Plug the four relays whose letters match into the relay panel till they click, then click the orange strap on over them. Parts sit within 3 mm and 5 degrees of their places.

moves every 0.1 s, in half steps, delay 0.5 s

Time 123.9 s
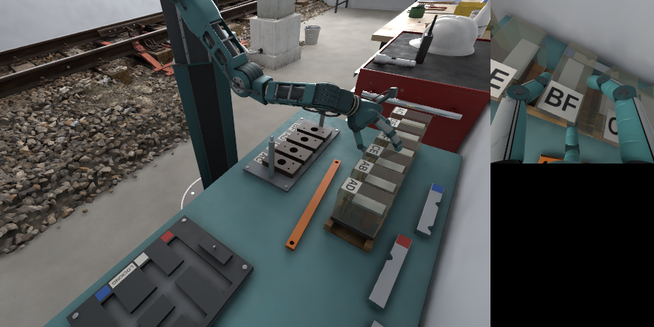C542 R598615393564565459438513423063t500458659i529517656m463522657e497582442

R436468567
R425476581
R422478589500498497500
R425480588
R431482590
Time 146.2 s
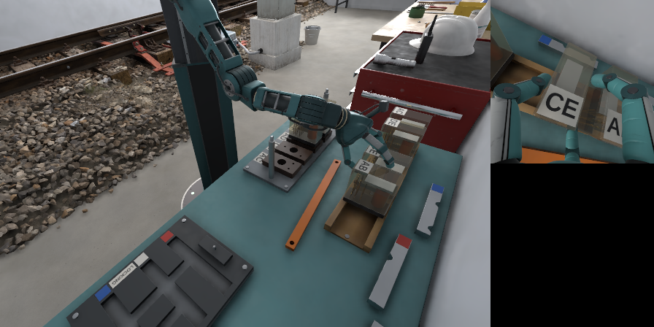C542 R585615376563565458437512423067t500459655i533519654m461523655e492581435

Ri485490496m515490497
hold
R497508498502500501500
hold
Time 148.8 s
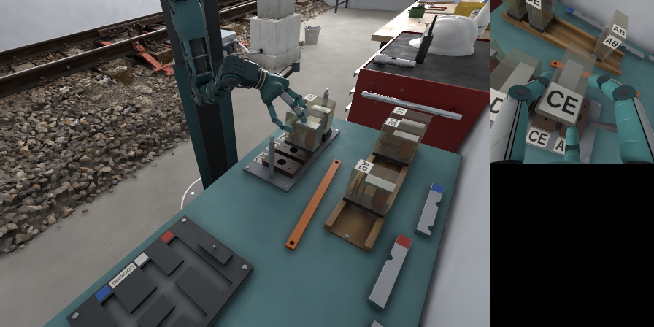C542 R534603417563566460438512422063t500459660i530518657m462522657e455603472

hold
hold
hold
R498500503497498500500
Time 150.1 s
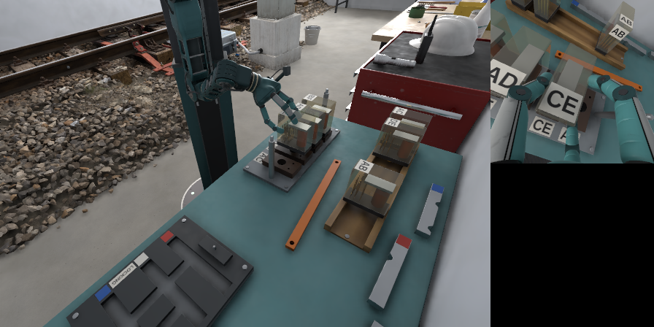C542 R530608422563566459439509421063t500459660i530518657m462522657e449603480

R501540498
R501542498
R501540498
R503536500
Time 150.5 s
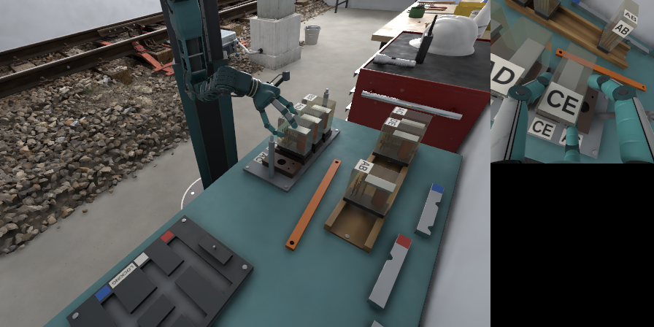C542 R530612422564565458439510421063t500459660i531518657m463522657e448602482

R503524500
R502512501
R502504501
R499498502
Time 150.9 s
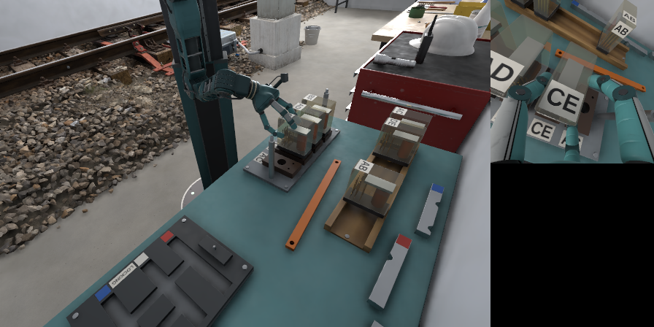C542 R530613422565563457439509421062t500458660i530517657m465520656e447602483

R499494502
R499492502
R499492502
hold
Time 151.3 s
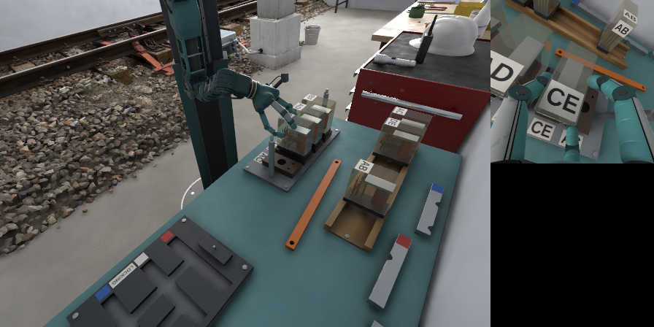C542 R530613422564564458439509421061t500458660i530517657m465520656e448602482

hold
Rt500501500i520511500m484509500
Rt500501500i523513500m475515498
Rt500501500i525514500m473516498
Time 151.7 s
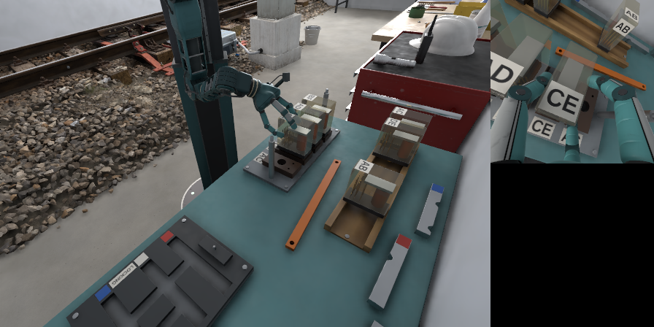C542 R530612422563566458439509421061t500458660i529517657m464521657e448603482

R497504500502500501500t500501500i517510498m481511497
R498506499i501500499m502499500
Rt500501500i494496500m511493501
Ri491495501m513492502
hold
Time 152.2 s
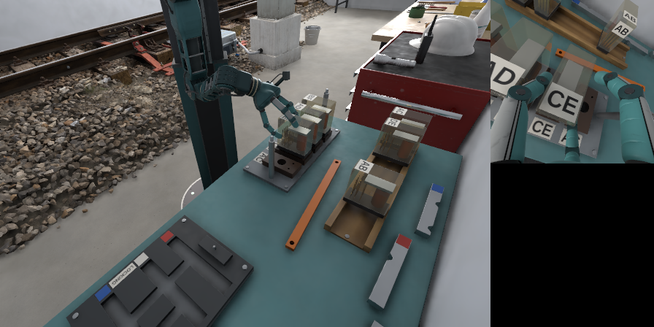C542 R530611422564565458439509421085t500458660i545526658m449529657e448602482

hold
R498484496t500492491i496498495m508496496
R496464492t500488488i499500495m504498495
R505442484t500489487
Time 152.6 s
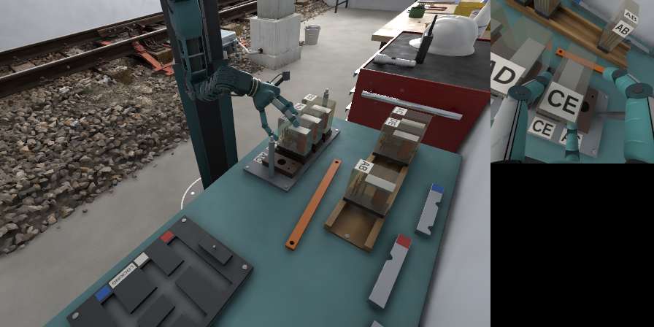C542 R530612422563565459439509421092t500457660i549529657m446531656e448602481

R517432478t500495496
R539428472t500500503
R559434472
R583452483t500502503
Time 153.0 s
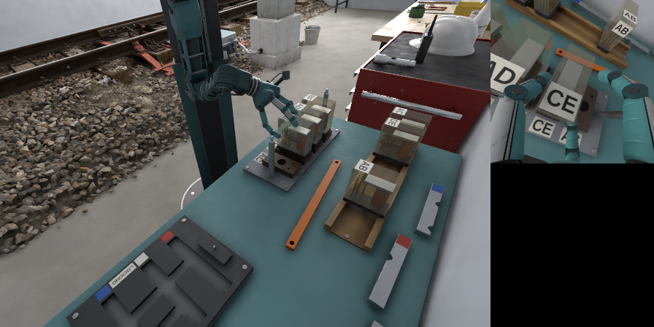C542 R530611422563566459439509421083t500456659i544526657m453527657e449603481

R601470500503500500500
R613486514
R617496522501502498500
R618506527
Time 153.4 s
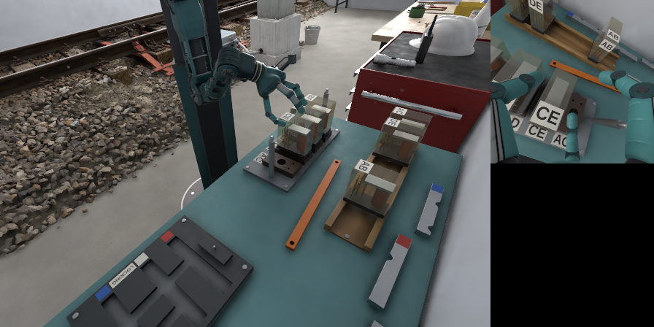C542 R535596417563565458439509421088t500446651i545526653m455526652e456602470

R615510528501502498500
R615514528
R614514529
R615516531500500497500
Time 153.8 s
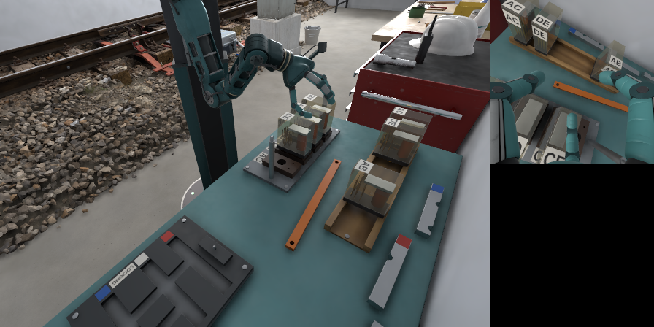C542 R556591417563566459439510422087t500448652i545526653m455526652e470599459

R614516529
R609518528500502497500
R605518528
R590520521501500498500
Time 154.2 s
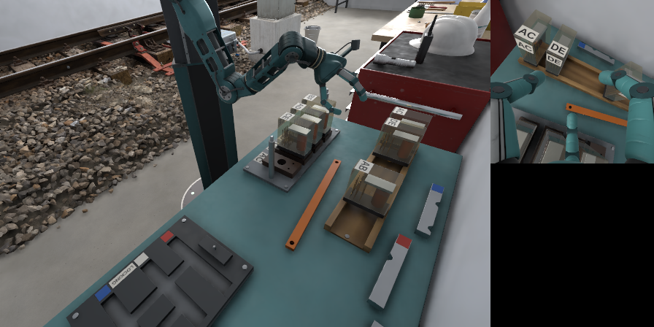C542 R579592422562566459438511423087t500448652i545526653m455526652e483595458

R572520515
R546520505
R526516499
R510510497
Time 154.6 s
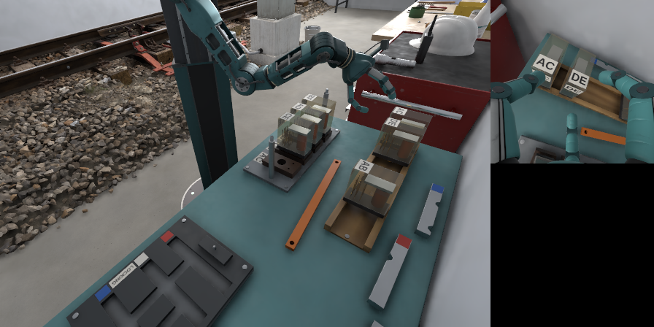C542 R602595427563566458437511423087t500448652i545526653m455526652e497588459

hold
hold
hold
R504510495
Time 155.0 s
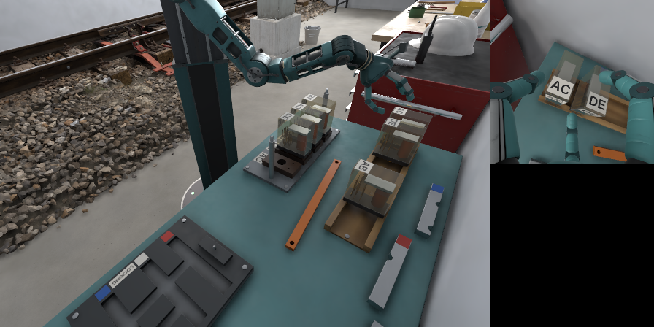C542 R616599430563566459437512423087t500448652i545526653m455526652e507580459

R509520492
R514532488
R518538486498500499500
R519544485
R519544485
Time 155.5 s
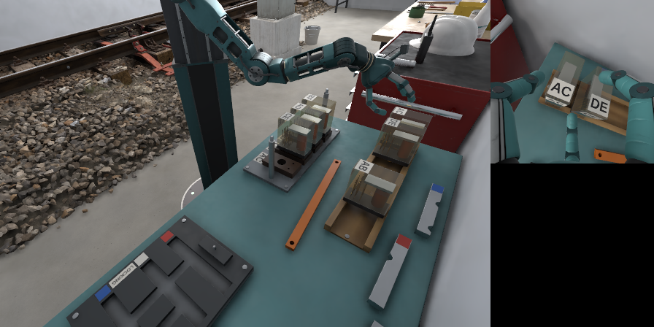C542 R617600430563566459437512423087t500448652i545526653m455526652e508580459

R515538487
R510532490
R508522493
R504516495
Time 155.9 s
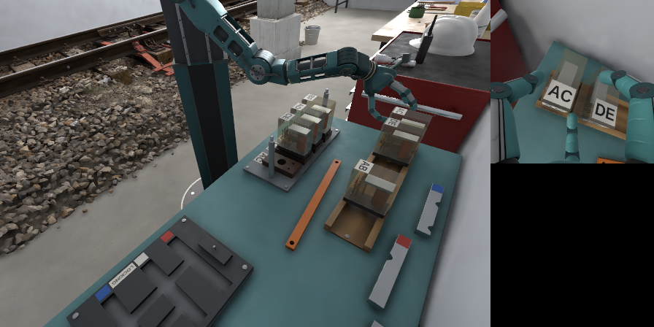C542 R620607427563565458437512423087t500448652i545526653m455526652e509578458

hold
hold
hold
Rt500522500i481489500m518490500
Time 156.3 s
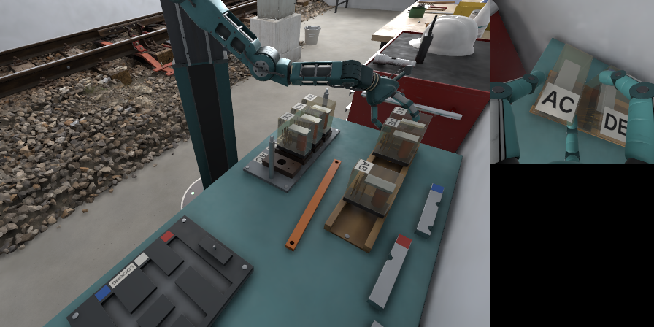C542 R623614424563565458437512423087t500448652i545526653m455526652e512574456

Rt500520504i488493504m511494504
Rt500522502i484491501m515491502
Rt500522501i483490499m515491501
Rt500527497i480489496m519489498
Rt500530496
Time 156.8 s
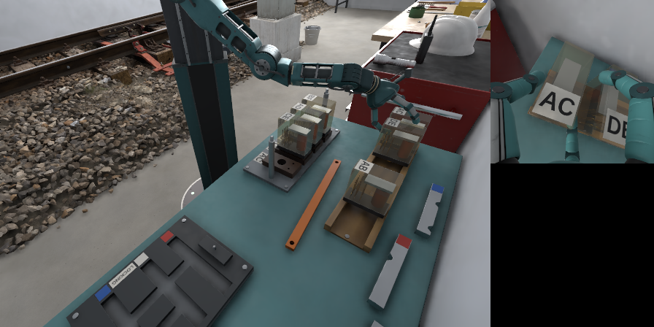C542 R623616424563565458437512423087t500448652i545526653m455526652e513573455

Ri484490496
Rt500530494m517490497
Ri485490495
hold
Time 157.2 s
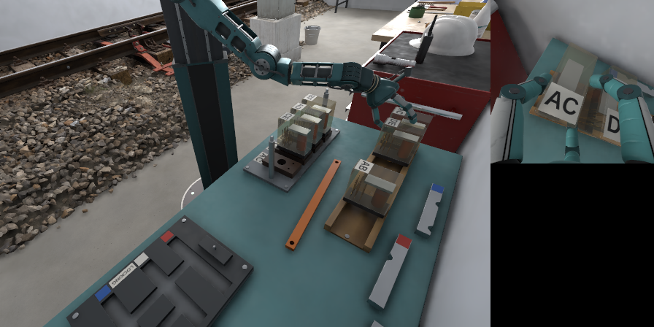C542 R623615425564565458437512423066t500458657i533519655m461522656e513573456

hold
R494492501
R488474509
R473448525
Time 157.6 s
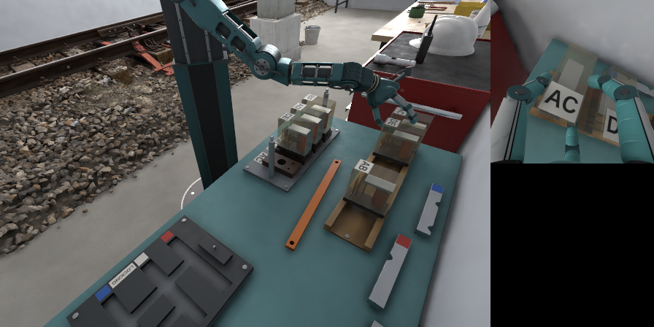C542 R623615424564565458437512423064t500459660i531518657m462522657e513573456

R458420541
R437408553
R424410553
R416418544500500500500
R411424530
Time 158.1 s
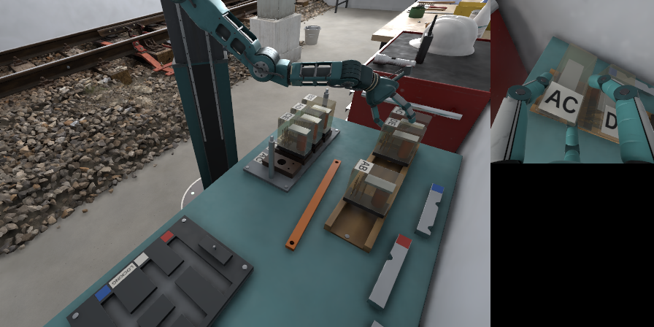C542 R622613425563566459437512423064t500459660i531518657m462522657e512575456

R407426517
R403428501
R398434485
R395440472501500498500
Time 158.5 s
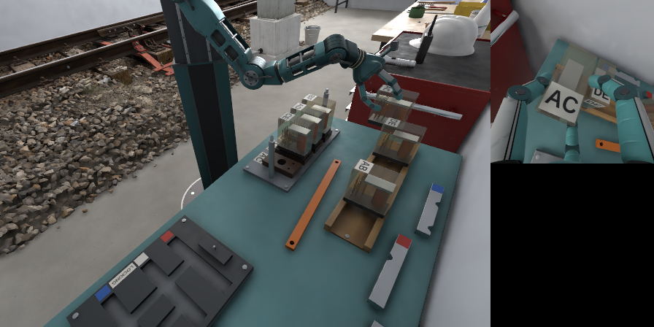C542 R609597436563566459437512423064t500459660i531518657m462522657e503584462

R396450461
R399454450
R399462445
R399468440498500499500
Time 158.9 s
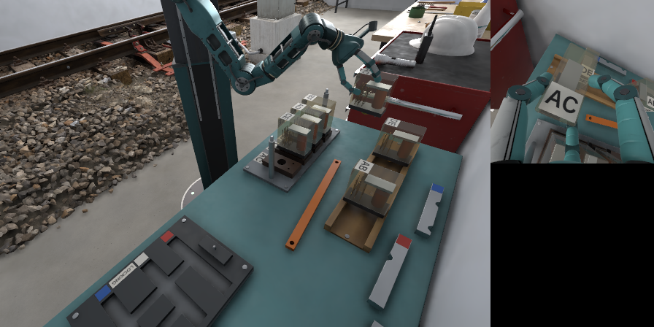C542 R593585439562566459437511423064t500459660i531518657m462522657e495590463

R399476438
R399482435498498499500
R399490435
R400500436
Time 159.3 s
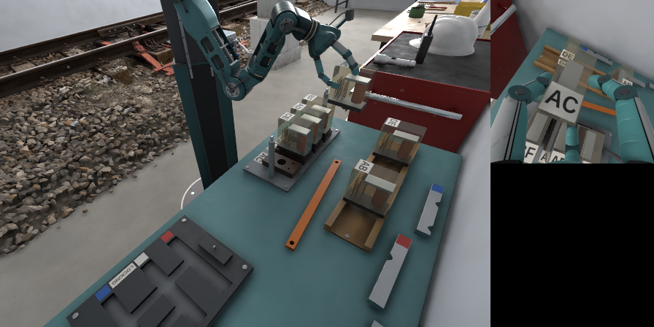C542 R570575431563567460438512423064t500459660i531518657m462522657e489592459

R402514440
R404532444498500499500
R413554456
R425574470
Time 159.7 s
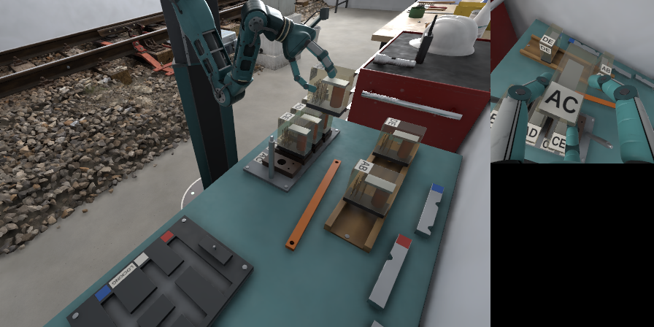C542 R549572419563567460438512422064t500459660i531518657m462522657e481593450

R446588489498500499500
R463594502
R477584510
R484568511
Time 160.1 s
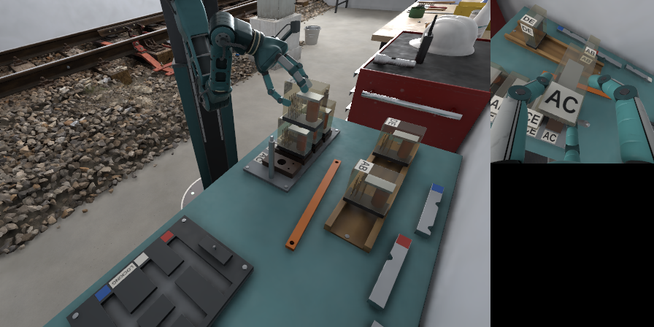C542 R530577407563566460439512422064t500459660i531518657m462522657e468596447

R492546507
R495528504
R498512503
hold
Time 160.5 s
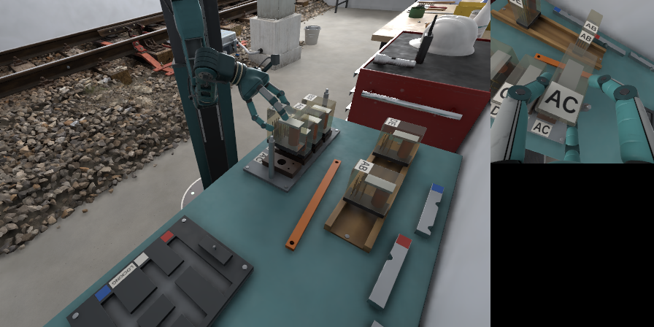C542 R520595405564566460439511422064t500459660i531518657m462522657e457601460

R499496502
R499494502500500497500
hold
hold
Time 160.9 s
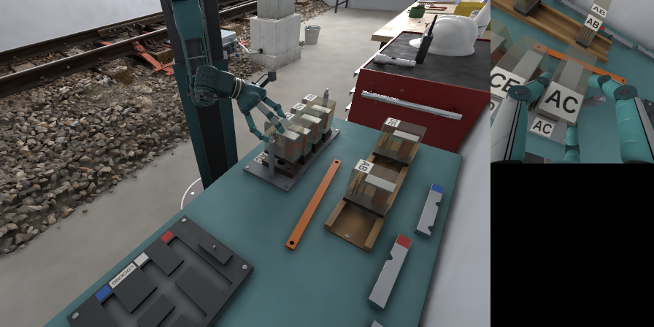C542 R518604406563566460439511422064t500459660i531518657m462522657e454602469

hold
hold
hold
R497494500
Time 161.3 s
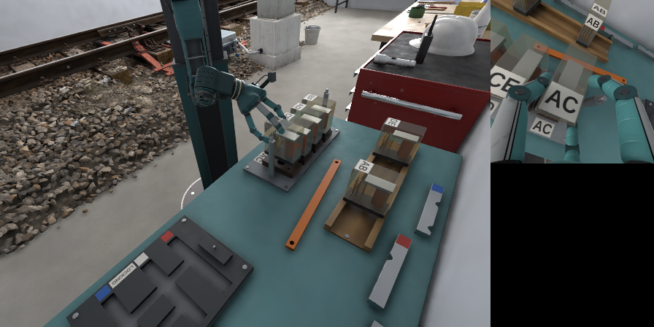C542 R518605406564565460439511422064t500459660i531518657m462522657e454602470

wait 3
R498504506498498499500
R497512508496498499500
R497520508
R499520504
R499522502
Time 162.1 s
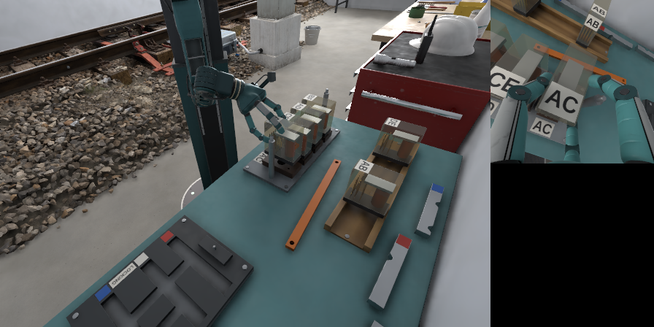C542 R518605406564565460439512422064t500459660i531518657m462522657e454602470

R499522502
R499522502
R499520502
R499526502
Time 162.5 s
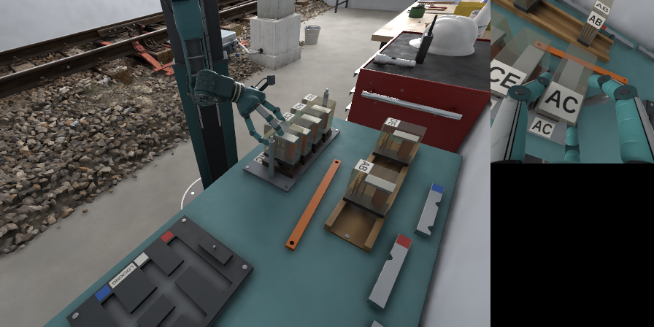C542 R518608407564565459439510421064t500459660i531518657m462522657e453603472

R500534500
R501538498
R501540498
R503538500
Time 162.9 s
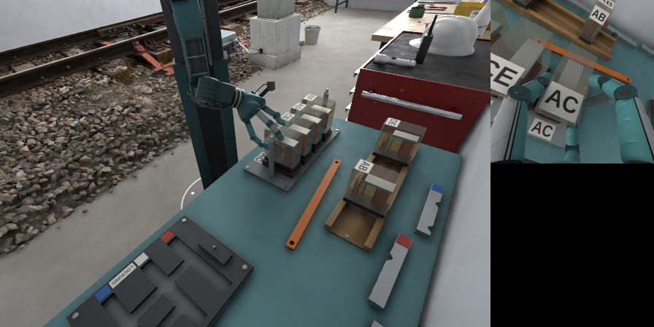C542 R518612407565564458440510421064t500459660i531518657m462522657e452603475

R503534500
R503522500506500505500
R503510500
R502502501
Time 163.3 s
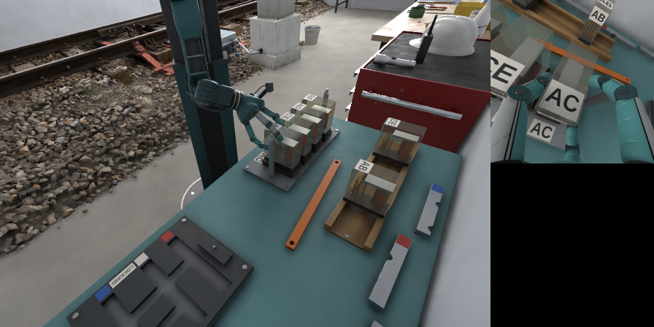C542 R518613407566562458440510421062t500459660i531518656m464521656e452603476

R500496503
R500494503
R500490503
hold
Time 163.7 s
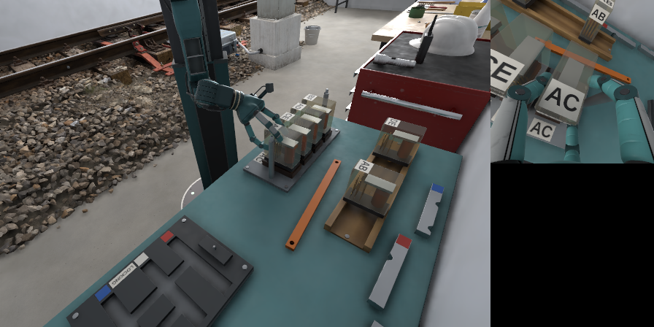C542 R518613407565563458440510421062t500458660i530517656m465520656e452603475

hold
Rt500505499i508505500m491505500
Rt500501500i522513500m478513499
Rt500501500i524514500m473515498
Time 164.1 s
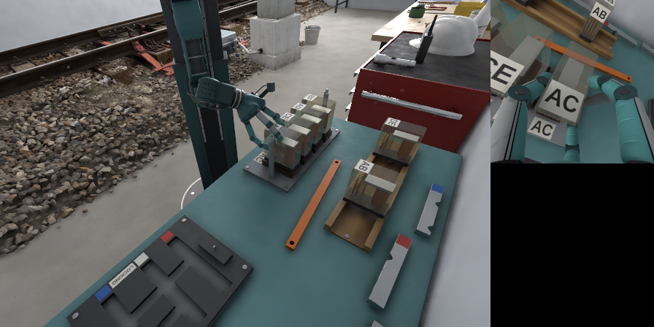C542 R518613407564565459439509421062t500458660i530517656m464521657e452603475

R497498500i525514498m473516495
R498506499502500501500i507504499m495503499
R500506497i496497500m509495501
Ri490494501m515491503
hold
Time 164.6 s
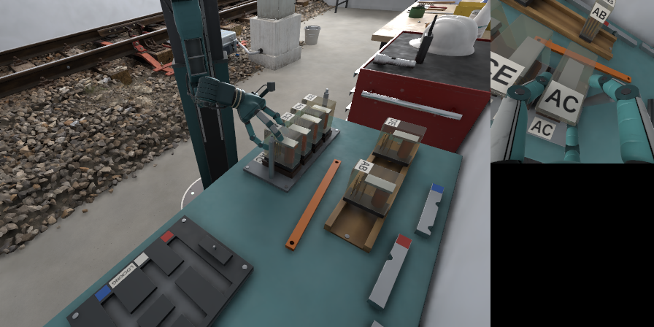C542 R518612407564565459439509421065t500458660i531518656m462522657e452603475

Rt500501500i495497500m506496501
hold
hold
hold
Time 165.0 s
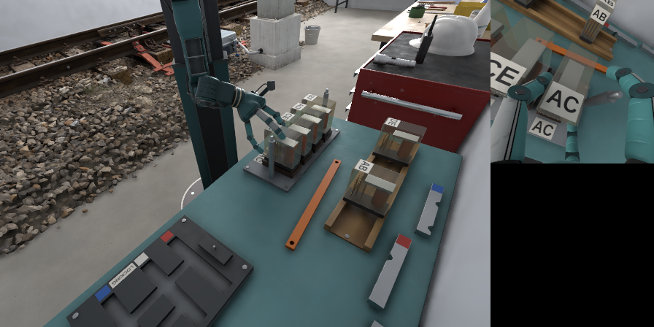C542 R518612407564565459440510421099t500458660i554531656m440535655e452603474

R497484498t500499495i493496496m510494495
R493468492t500491490i498499496m505497495
R491460483t500489488i501501497m501499496
R485462473502502501500t500490490
R478470453508510503500t500494495
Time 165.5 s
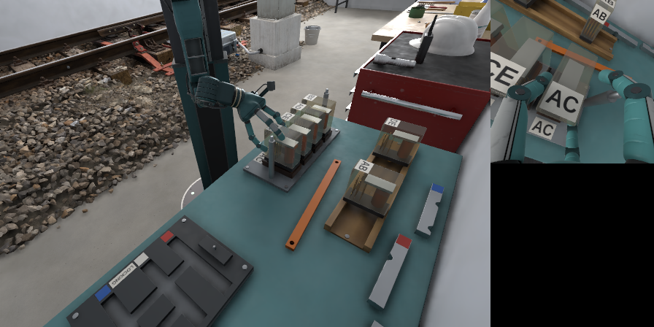C542 R518612407564565459440510421084t500457660i545526656m451528657e453603474

R474480435514520505500t500499503
R482490431520526507500t500502505
R493496437523530510500t500503505
R503500447523532510500t500503502
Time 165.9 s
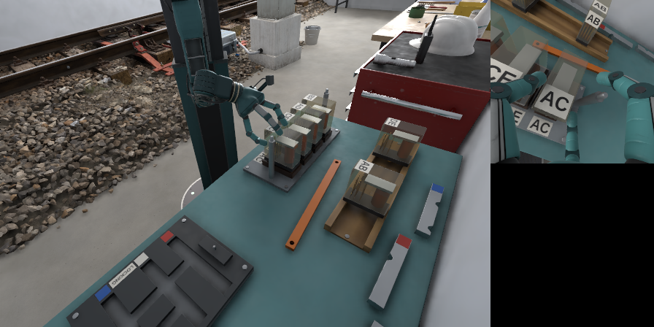C542 R517607405564565459439510421082t500450652i542524653m458524653e453603471

R508502453521532509500
R512504459521530509500
R515504461523530510500
R516506462523532510500
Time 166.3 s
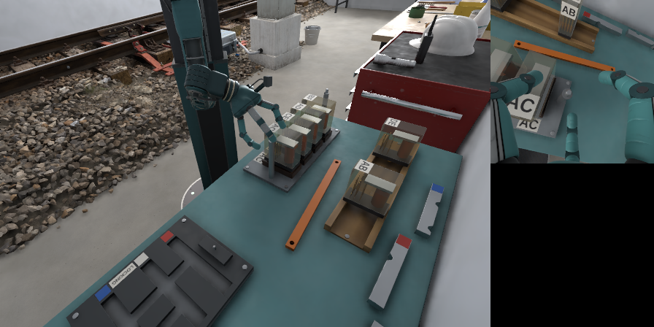C542 R512602392555572458429515432088t500446651i544526653m455526653e455601459

R519506462520532510500
R521508466520530510500
R523508467521530509500
R522510469521532509500
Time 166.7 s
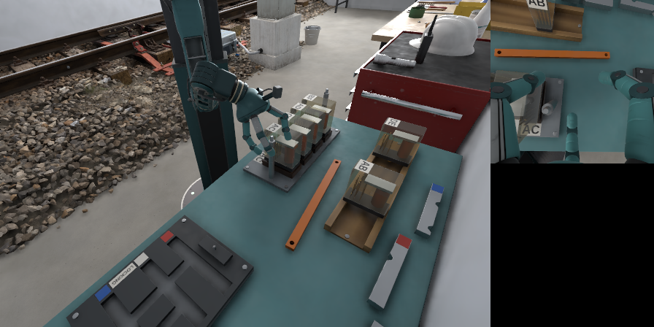C542 R513603383541582460415520452087t500448652i544526653m455526653e459598450

R523510467521532509500
R524514468521530509500
R527516468523530510500
R527518468523532510500
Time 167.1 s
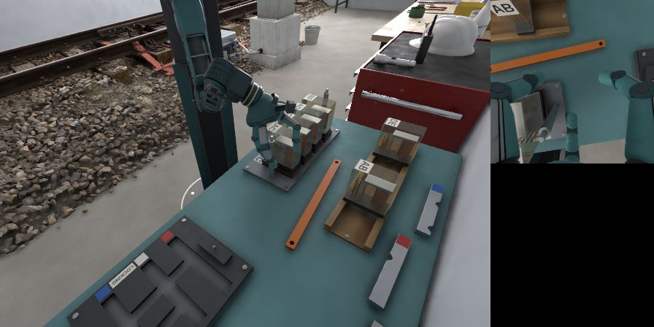C542 R517605375527590466405519475087t500448652i544526653m455526653e464595442

R527520468521532509500
R530526468521530509500
R534532466521530509500
R540544460518528509500
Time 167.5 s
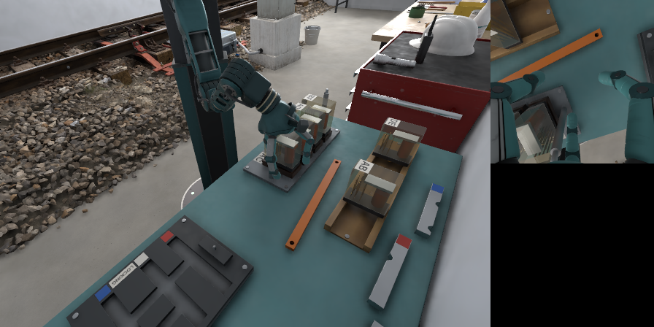C542 R521608369515596477401515499087t500448652i544526653m455526653e470590435

R544556459515524507500
R540560468509516505500
R527556478
R513544490498500499500
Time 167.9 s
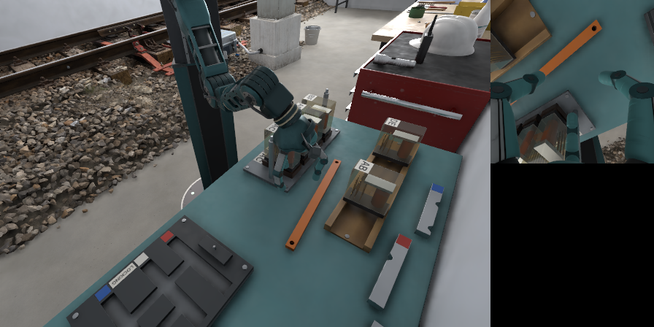C542 R527613363504599491403506523087t500448652i544526653m455526653e477583427

R505530496
R501514498
R500506500
hold
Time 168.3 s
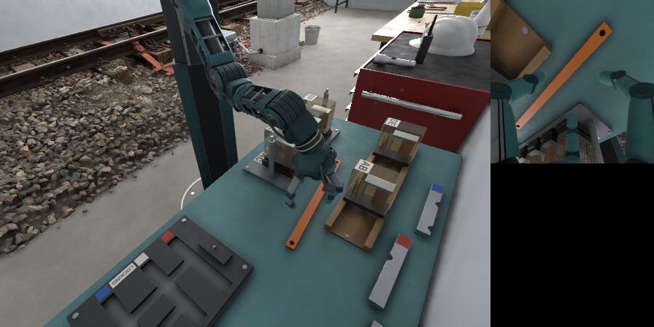C542 R534624356499600501407498538087t500448652i544526653m455526653e485572419

hold
hold
hold
R494510501t500506500i495497500m505497500
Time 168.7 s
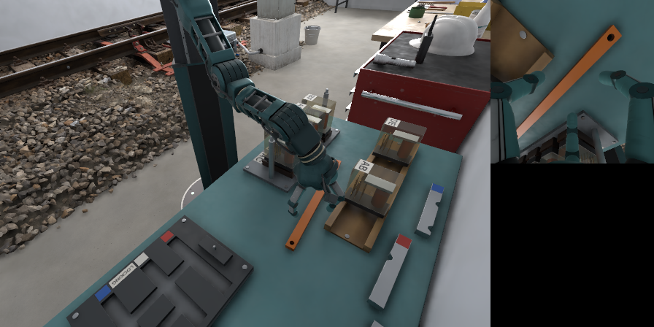C542 R536629355500600500407499537087t500448652i544526653m455526653e486570418

R492524501t500511500i490494500m510494500
R489538501t500512500i490494500m510494500
R489542501t500505500i494496499m506497499
R492542501t500519495i477487492m523487492
R496540502t500501500i498499500m502499500
R497532500t500514497i483490495m517490495
